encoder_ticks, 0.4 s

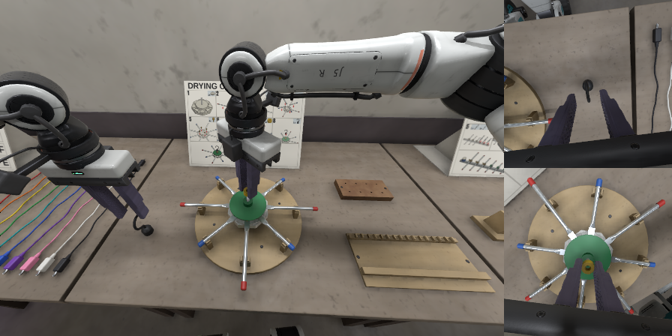R joints 110 16 -97 95 -71 87 -50, 418 -17 902, 0 0 -100, -78 -62 0, 21. L joints 130 56 -125 118 -71 80 49, 391 258 878, 0 0 -100, 9 100 0, 42. Torso joints 248. Base. Camera 152 -6 1222, 73 -6 -68, -8 -100 0
3295,2227,942,3134,1236,3035,1475,21,3525,2681,624,3394,1236,2954,2606,42,248,0,0,2048

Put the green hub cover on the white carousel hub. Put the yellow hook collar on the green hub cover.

3289,2229,938,3139,1229,3028,1477,0,3525,2681,625,3394,1236,2954,2606,42,248,0,0,2048
